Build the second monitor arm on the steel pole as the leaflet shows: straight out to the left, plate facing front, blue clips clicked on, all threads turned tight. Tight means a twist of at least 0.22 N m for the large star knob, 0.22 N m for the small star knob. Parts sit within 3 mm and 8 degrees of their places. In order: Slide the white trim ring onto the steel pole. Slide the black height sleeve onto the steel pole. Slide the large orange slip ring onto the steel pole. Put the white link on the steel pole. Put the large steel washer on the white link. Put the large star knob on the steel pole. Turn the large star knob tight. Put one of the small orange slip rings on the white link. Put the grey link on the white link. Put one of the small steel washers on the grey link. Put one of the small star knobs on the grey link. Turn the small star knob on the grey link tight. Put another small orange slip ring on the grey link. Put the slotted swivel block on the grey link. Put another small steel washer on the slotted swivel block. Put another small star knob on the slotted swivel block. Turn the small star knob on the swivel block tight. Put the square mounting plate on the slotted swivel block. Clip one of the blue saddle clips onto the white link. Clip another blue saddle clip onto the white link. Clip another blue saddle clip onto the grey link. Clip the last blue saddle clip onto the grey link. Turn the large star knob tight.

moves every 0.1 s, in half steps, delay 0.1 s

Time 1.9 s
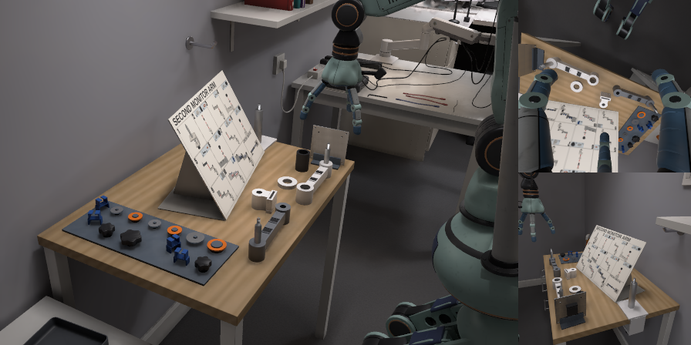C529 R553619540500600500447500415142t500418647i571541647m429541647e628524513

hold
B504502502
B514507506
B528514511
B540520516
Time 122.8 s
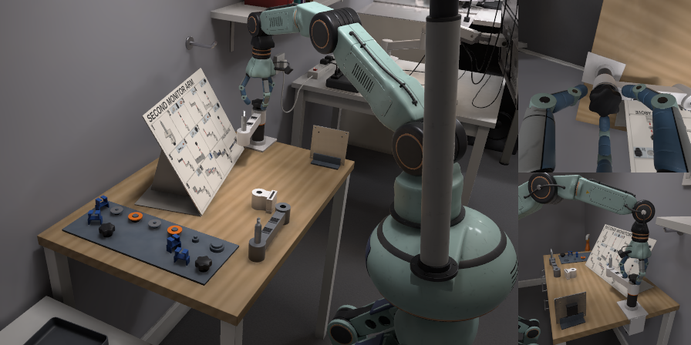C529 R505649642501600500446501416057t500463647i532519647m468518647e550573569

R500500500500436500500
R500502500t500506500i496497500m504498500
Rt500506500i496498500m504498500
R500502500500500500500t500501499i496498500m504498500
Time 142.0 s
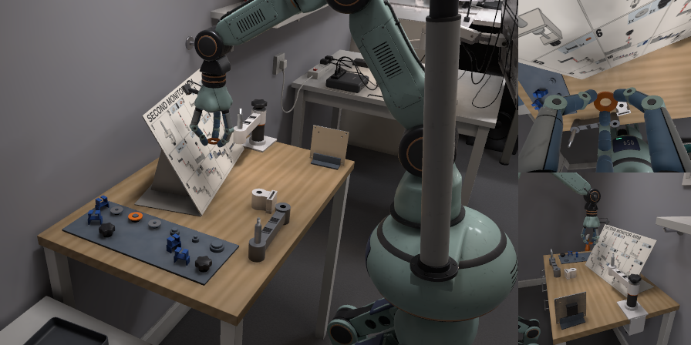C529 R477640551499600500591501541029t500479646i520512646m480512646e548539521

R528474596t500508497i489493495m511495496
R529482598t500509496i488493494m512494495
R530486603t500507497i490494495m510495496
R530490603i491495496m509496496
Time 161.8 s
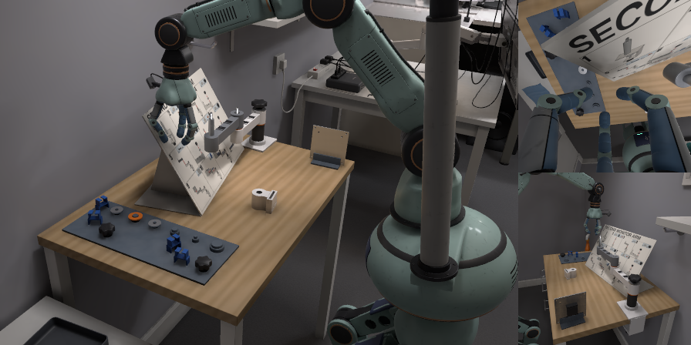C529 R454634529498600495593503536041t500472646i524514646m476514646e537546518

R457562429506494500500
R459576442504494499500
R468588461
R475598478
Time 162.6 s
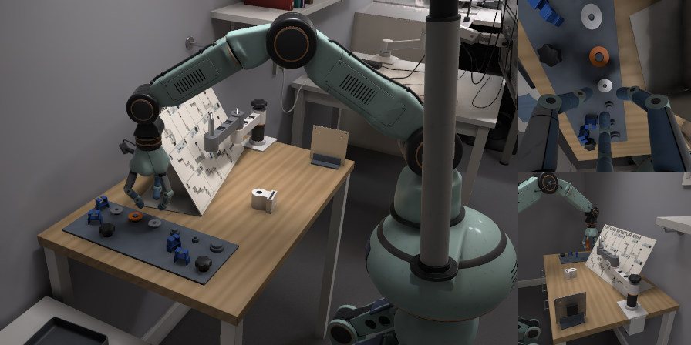C529 R442669512500600500591500540041t500472646i524514646m475514646e519566510

R502534501
R500522500
R499510502
R499502502
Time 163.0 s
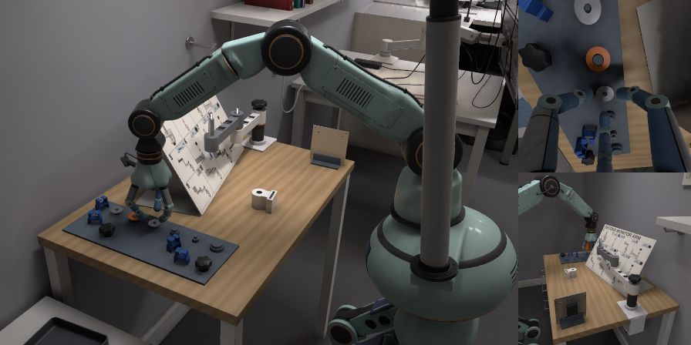C529 R442676512500600500591500540041t500472646i524514646m475514646e517570510

hold
hold
hold
R501510498
R502520499
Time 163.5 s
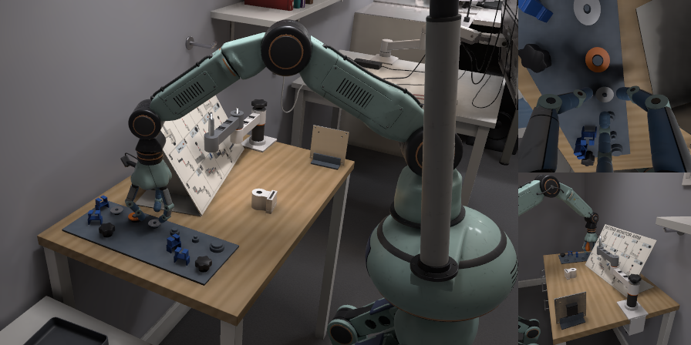C529 R442677512499600500591501540041t500472646i524514646m475514646e516570510

R502522501
R500520500
R500516500
R500512500
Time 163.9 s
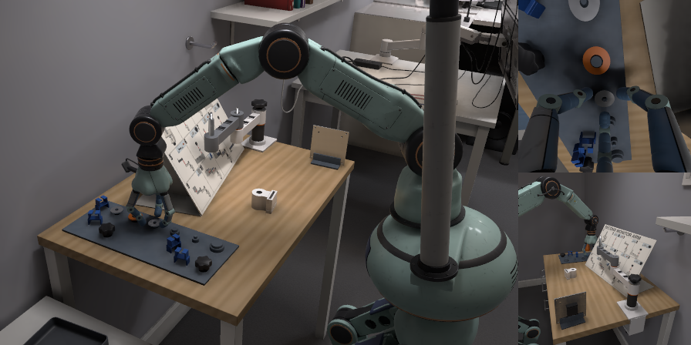C529 R442681512500600500591500540041t500472646i524514646m475514646e515572510

hold
R500502500
Rt500505500i496498500m503498500
hold
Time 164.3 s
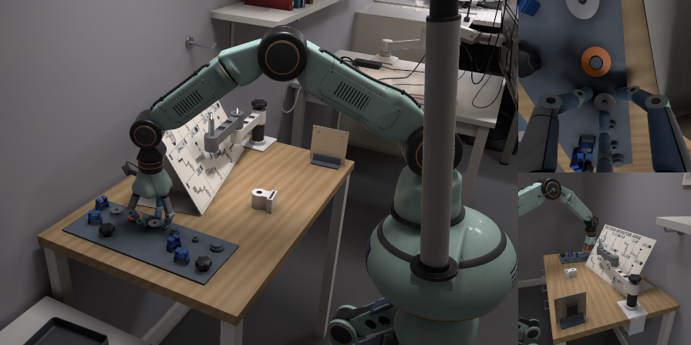C529 R442682512499600500591500540041t500472646i524514646m475514646e515573510

Rt500505500i496498500m503498500
Rt500505500i496497500m503498500
Rt500505500i496497500m503498500
Rt500505500i496497500m503498500
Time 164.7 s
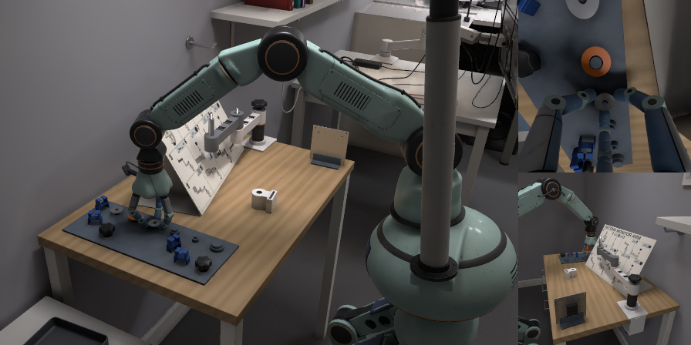C529 R442682512499600500591500540031t500478647i520512646m479512646e515573510

Rt500501500i499500500m500500501
Rt500504498i495497497m505497498
Rt500508496i490494495m510495495
Rt500510495i487492493m513493493
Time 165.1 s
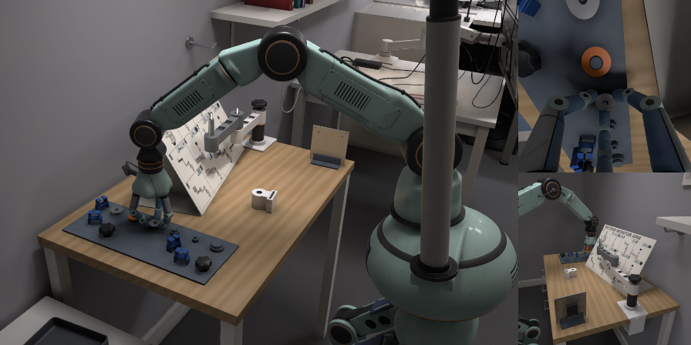C529 R442682512499600500591500540027t500480647i518511646m480511647e515573510

Ri488493494m511494495
hold
hold
R500478500
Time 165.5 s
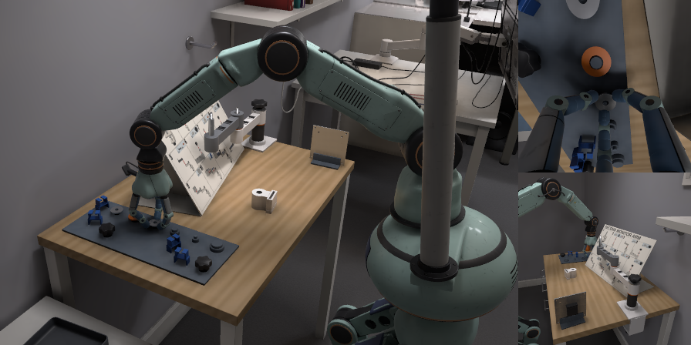C529 R442682512499600500591500540025t500481646i518511646m481510646e515573510

R500452500
R502424501
R503406503
R506394508501498498500
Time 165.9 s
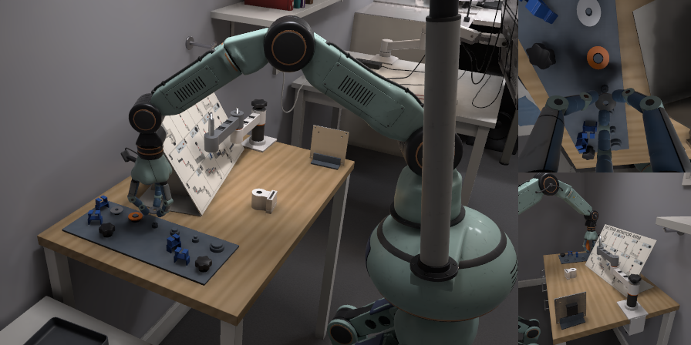C529 R442670512499600500591501540025t500481646i518511646m481510646e518567510

R511392514i488492494m512496495
R516396524
R525404537
R535416556
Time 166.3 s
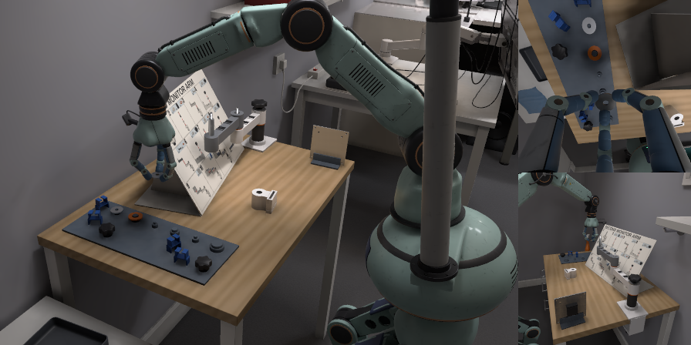C529 R446644518499600501591500541025t500481646i518510646m481511646e528554512

R541434571
R544446582
R545456588
R543460592
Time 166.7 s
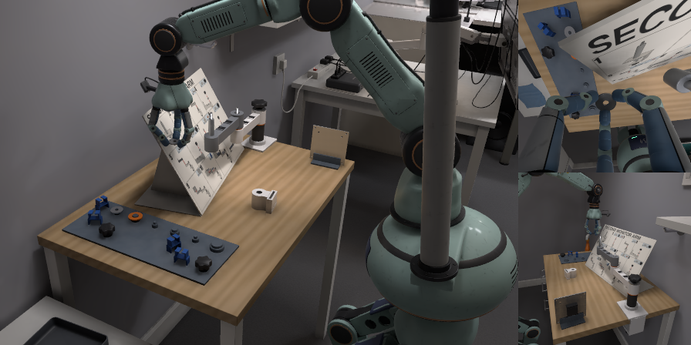C529 R456632535499600500591500541025t500481646i518510646m482511646e537546518

R545462593
R548464592
R552470591
R554480593
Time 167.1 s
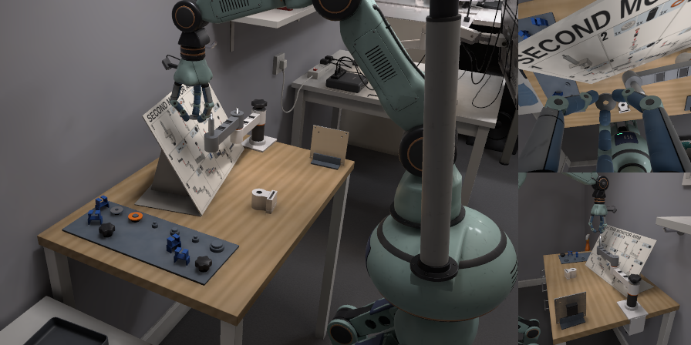C529 R465625553500600500591500541025t500481646i518510646m482511646e543543522

R554496593
R550510597
R546518597502502499500
R544522599
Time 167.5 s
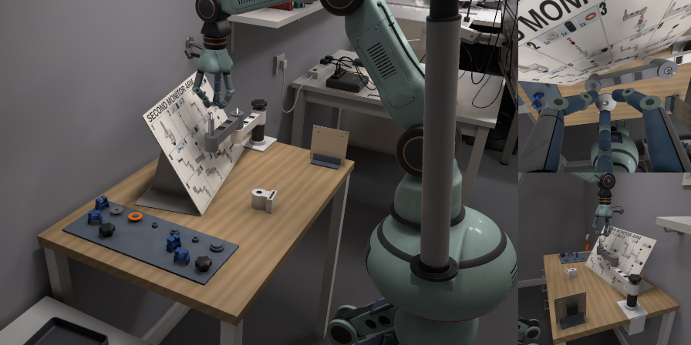C529 R476625574500600500591500541025t500481646i518510646m482511646e548542529

R542526598
R540528596
R536528588t500508497i487493494m510494496
R526526566
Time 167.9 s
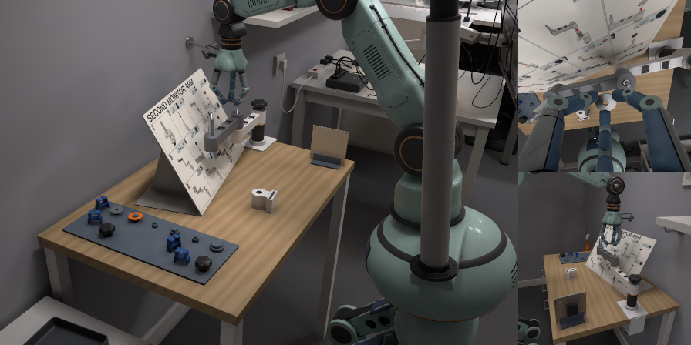C529 R485630595500600501591499540025t500481646i518510646m482511646e548546538

R517526543
R507524519
R503518505
R500510500
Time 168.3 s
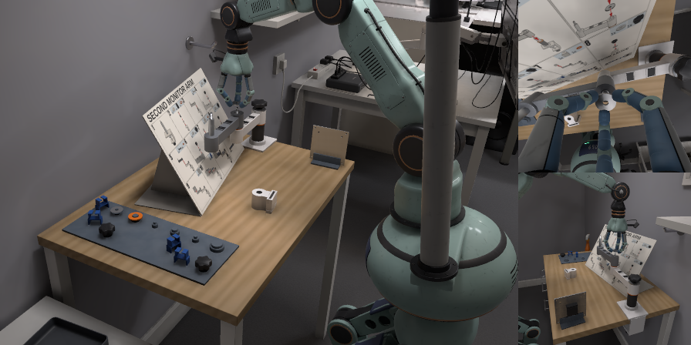C529 R488636603500600501591499540025t500481646i518511646m481510646e547550544

hold
hold
Rm511496495
hold
hold
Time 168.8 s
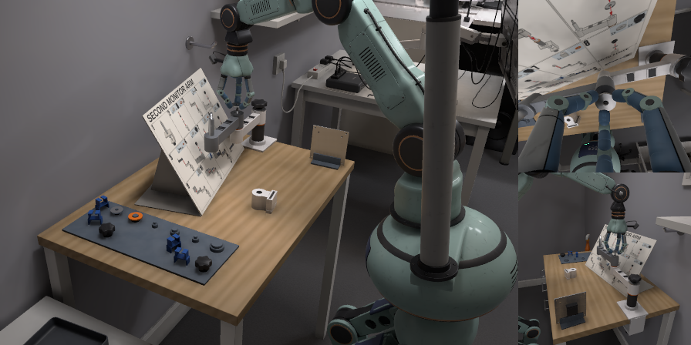C529 R488637603501600501591499540025t500481646i518511646m481511646e547550544

R502506499
R503510497502500501500
R503512497
R501512498
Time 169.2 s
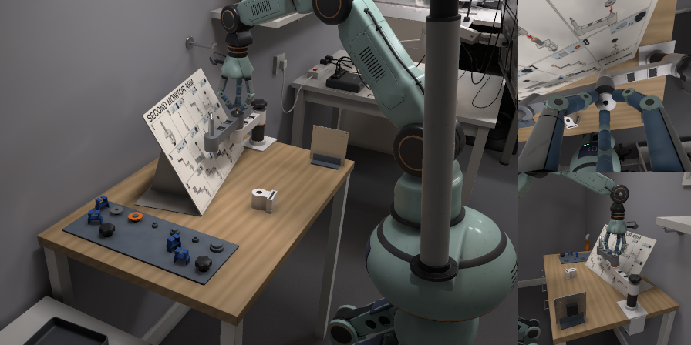C529 R489638603500600502591499540025t500481646i518511646m481511646e547550544

R500514500
R500514500
hold
hold
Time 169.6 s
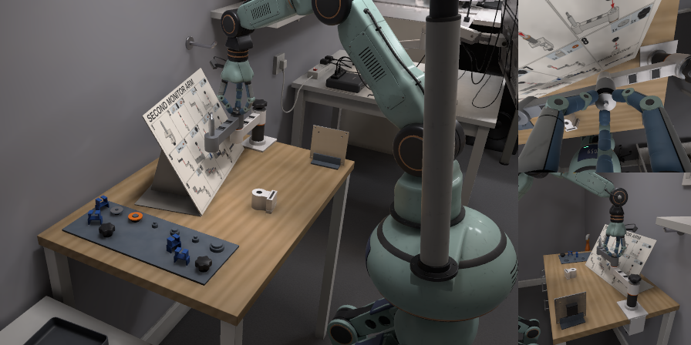C529 R489641603500600502591499540025t500481646i518510646m481511646e547550544

R500502500
Rt500506498i490494496m508497497
Rt500502499i497498499m503499499
Rt500499500i501501500m499500500
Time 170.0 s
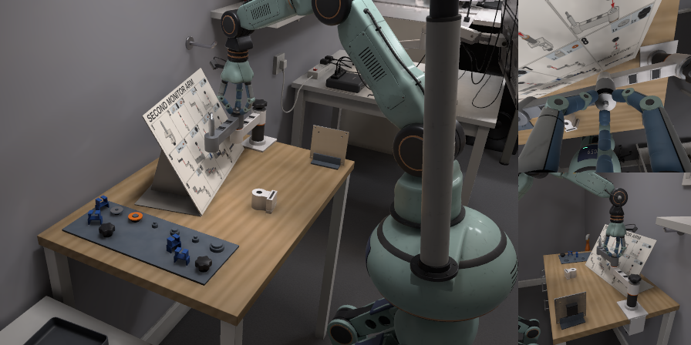C529 R489641603500600502591499540026t500480646i518510646m481511646e547550544

Rt500497500i503502500m497501500
Rt500495500i504502500m496502500
Rt500492500i505503500m494504500
Rt500494500m497502500
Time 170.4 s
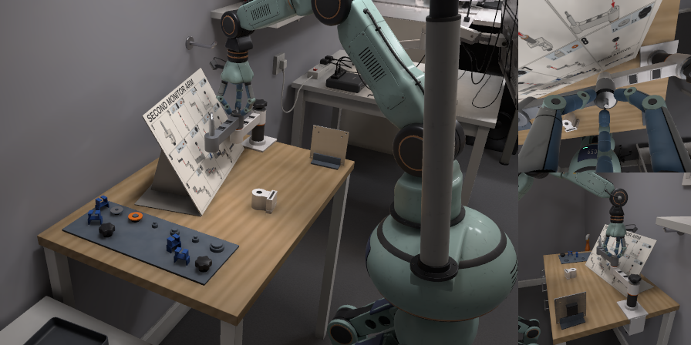C529 R489641603500600502591499540034t500476647i522512646m478512646e547550544

Rt500497500
hold
hold
R501478498500496500500t500499500i501501500m499501500
R500456494500488500500
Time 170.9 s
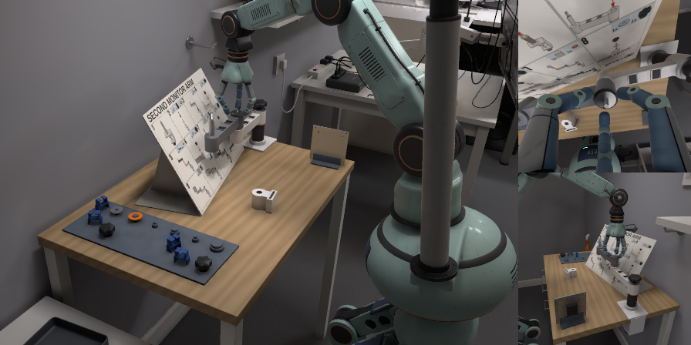C529 R489641603500600502591499540041t500471647i525514647m475514646e547550544

R500444473500464500500t500499500
R498444451500438500500
R497452434499426498500
R495464425499426498500
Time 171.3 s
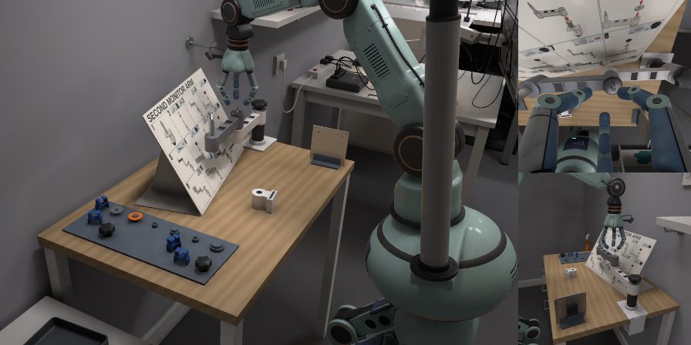C529 R488630597500600502577499563043t500470647i526515647m474515646e550545539

R495472419499426498500
R494478415498424499500
R494488415498422499500
R494498417499424498500
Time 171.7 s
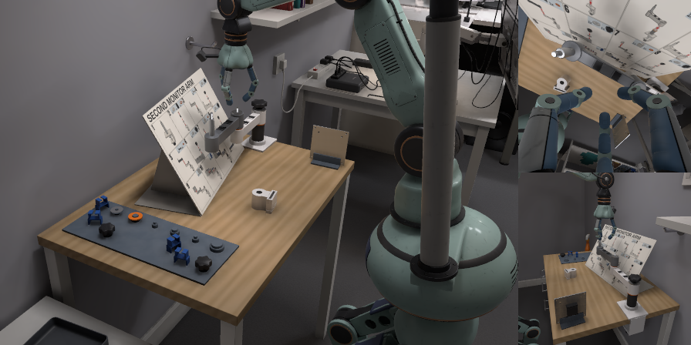C529 R487623577499600502523498597043t500470647i526515647m474515646e556536527

R494508417499426498500
R494518417498426499500
R493526419498424499500
R492530421498424499500
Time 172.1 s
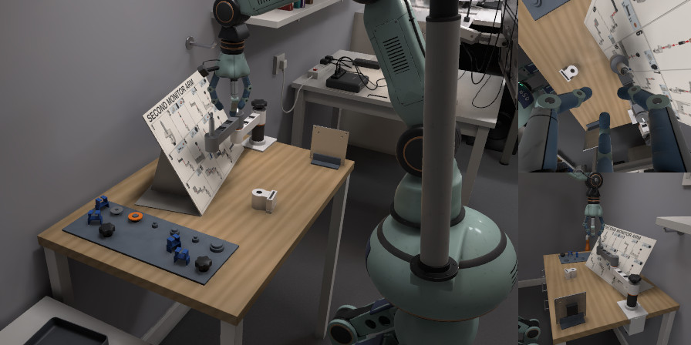C529 R486625561500600502474498596043t500470647i526515647m474515646e558534521

R490534422498424499500
R489538424498424499500
R491540424498424499500
R491542426498424499500
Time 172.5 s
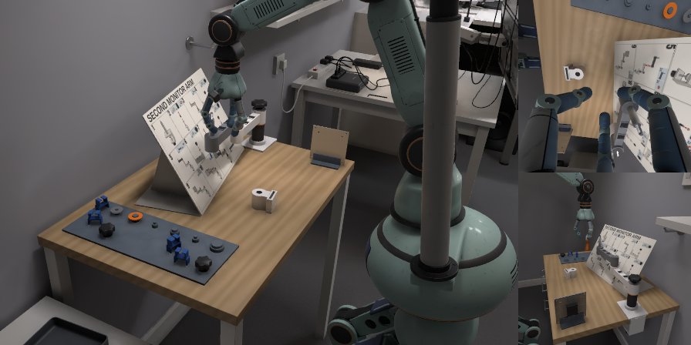C529 R484632544500600502425499566043t500470647i526515647m474515646e558533517

R490542428498424499500
R491542426498424499500
R491540424498424499500
R491540426500426500500
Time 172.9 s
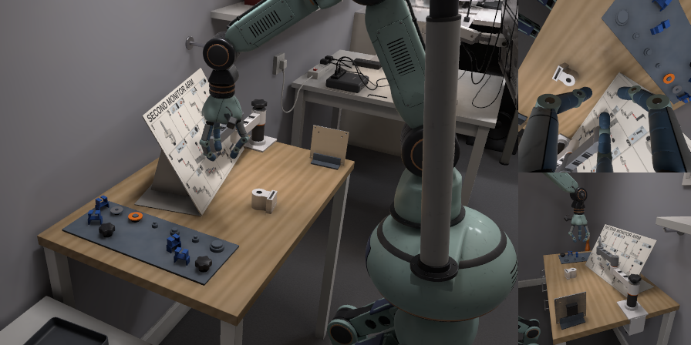C529 R482642527500600501401500513043t500470647i526515647m474515646e555534514

R491540426500426500500
R489540424498424499500
R491540424498424499500
R491540424498424499500
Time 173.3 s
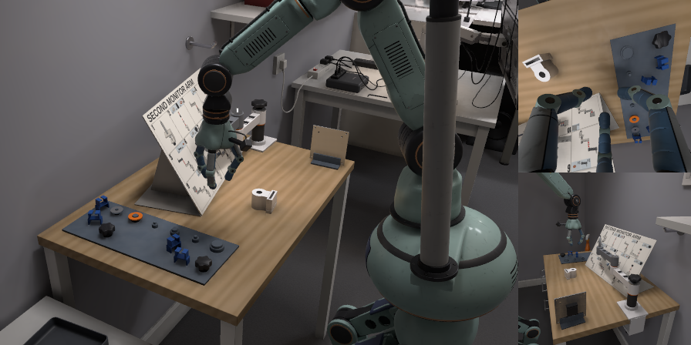C529 R480651511500600501410501457043t500470647i526515647m474515646e549536509

R493538425498424499500
R491538426498426501500
R491540424498424501500
R491540424500424500500
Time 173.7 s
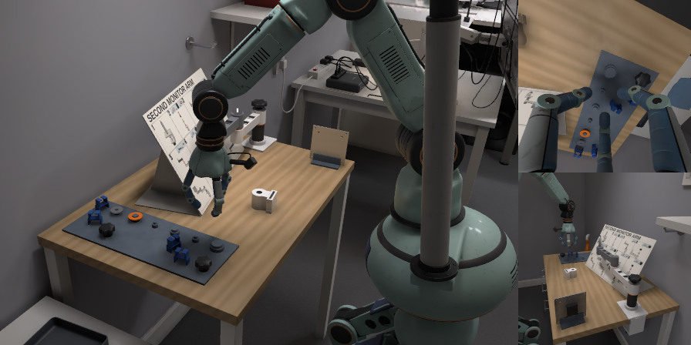C529 R478659494500600501448500415043t500470647i526515647m474515646e543540504

R493540425500424500500
R495540427498428501500
R496536444498442501500
R496532463500460500500
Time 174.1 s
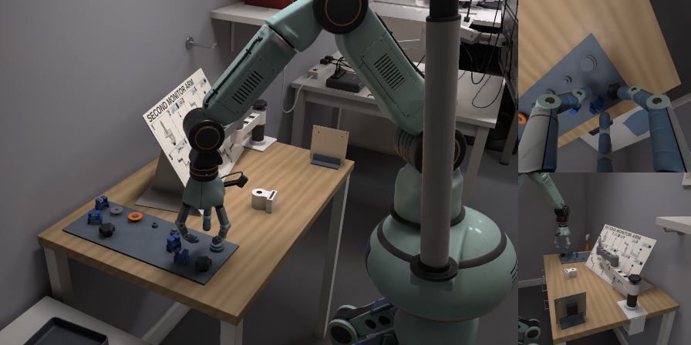C529 R477668478500600500502500400043t500470647i526515647m474515646e536545496

R499526483500480500500
R499520496
R500510500
hold
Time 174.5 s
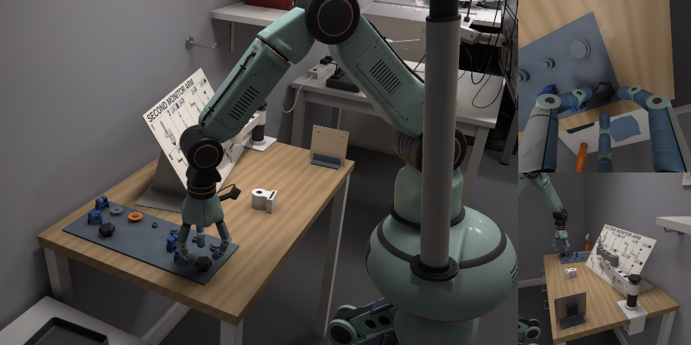C529 R476674473500600500521500402043t500470647i526515647m474515646e533549493

R500500500
hold
hold
R502510501
R504522501500502500500
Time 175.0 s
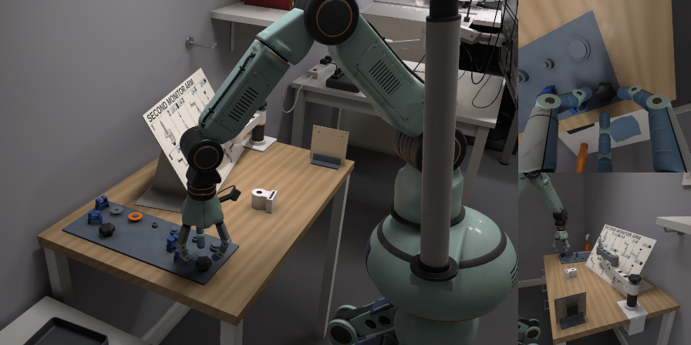C529 R476674473500600500521500402043t500470647i526515647m474515646e532549493

R502524501
R500522500
R502518501
R500514500
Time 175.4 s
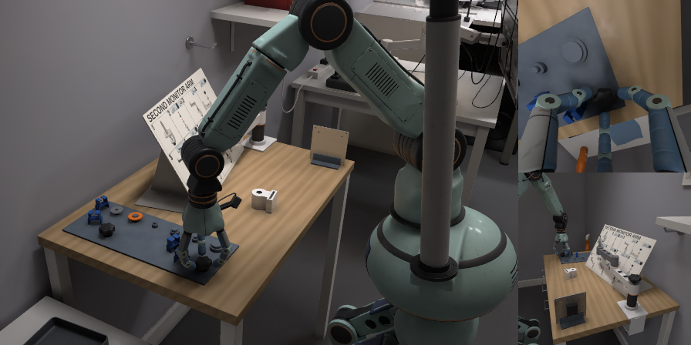C529 R477680473500600500520500402043t500470647i526515647m474515646e530551493

hold
R500502500
Rt500505500i496497500m503498500
hold
